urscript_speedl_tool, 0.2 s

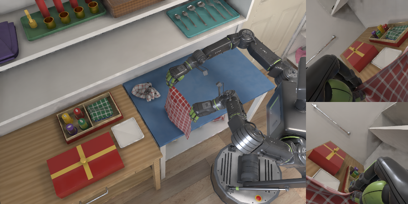R 59 1152 848, -45 85 -26, -74 -52 -43, 0, tips 13 42 125, 22 51 126, 4 49 125, -13 47 122, -27 49 109. L 167 1155 656, -35 94 -4, 93 35 12, 0, tips 15 -39 125, 21 -52 126, 4 -47 125, -13 -47 122, -27 -49 109. Base. Camera 2206, -3 84 54, 100 4 0

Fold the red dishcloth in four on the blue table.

speedl(in_tool([0.003, -0.114, 0.021, 0.09, 0.01, 0.01]), a=5) # right
rq_move(255) # right
set_thumb([0.000, 0.000, 0.000]) # right
set_index([0.000, 0.000, 0.000]) # right
set_middle([0.000, 0.000, 0.000]) # right
set_ring([0.000, 0.000, 0.000]) # right
set_little([0.000, 0.000, 0.000]) # right
speedl(in_tool([0.031, 0.107, 0.043, -0.11, 0.00, 0.00]), a=5) # left
rq_move(255) # left
set_thumb([0.000, 0.000, 0.000]) # left
set_index([0.000, 0.000, 0.000]) # left
set_middle([0.000, 0.000, 0.000]) # left
set_ring([0.000, 0.000, 0.000]) # left
set_little([0.000, 0.000, 0.000]) # left
set_base([0.000, 0.000, 0.00])
